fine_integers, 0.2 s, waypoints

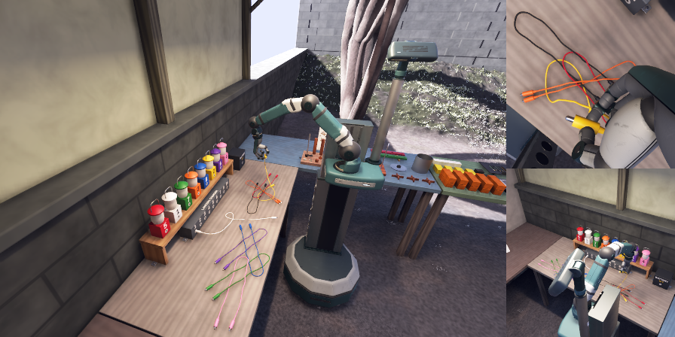R -20 -471 1030, 7 79 -61, -1 -61 -79, 2, tips 18 34 106, 18 57 108, 7 45 63. Base. Camera 1343 -266 1752, -84 -18 -51, -22 98 2
-1998,-47072,103011,-22317,544,-749,156,1805,3444,10577,1842,5700,10805,655,4500,6279,0,0,0

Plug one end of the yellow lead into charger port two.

-1809,-47074,103018,-22321,547,-739,0,1858,3860,10368,1955,5229,10562,657,4503,6271,2330,-47,-442
